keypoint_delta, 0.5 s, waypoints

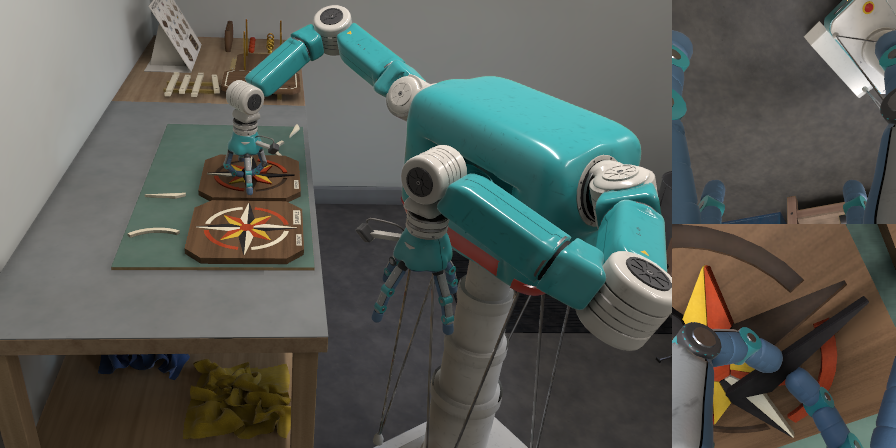R -192 742 1510, -2 100 6, -97 0 -24, 9, tips 0 -11 111, 85 0 117, 0 11 111, -85 0 116. L 154 595 809, 0 100 0, -54 0 84, 126, tips 0 73 123, 73 0 123, 0 -73 123, -73 0 123. Base. Camera 793, 3 50 87, 100 -5 0

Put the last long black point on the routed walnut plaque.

R506512504493499498509499505t500502498i500500500m500497498r500500500 L500500500 B500500500
